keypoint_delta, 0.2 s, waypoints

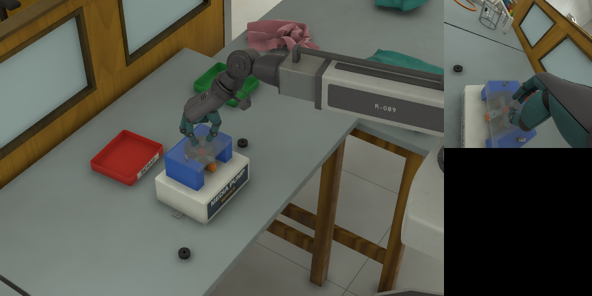R -73 1156 1306, 0 100 0, -98 0 -17, 24, tips 15 28 122, 24 67 123, 6 67 123, -9 31 79, -18 32 71. Base. Camera 1337, -1 67 74, 100 2 0

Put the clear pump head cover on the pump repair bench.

R500500500493501499506501501t500504500i500496500m500496500r500500500l500500501 B500500500
